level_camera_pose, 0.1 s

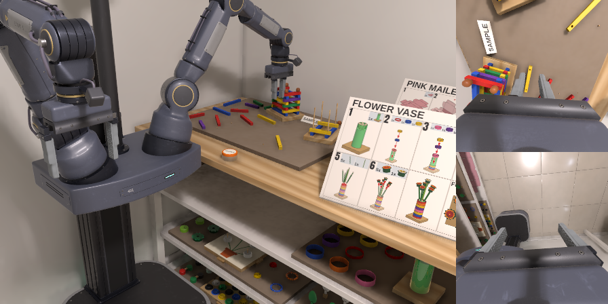R -269 337 745, 0 100 0, -71 0 -70, 110. L 198 463 1660, 0 100 0, -79 0 -61, 28. Base. Camera 1426, 0 39 92, 100 0 0
R433584436500600500429500430110 L550616665500600500421500439028 B500500500

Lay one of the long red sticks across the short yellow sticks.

L538620670500600500415500448028
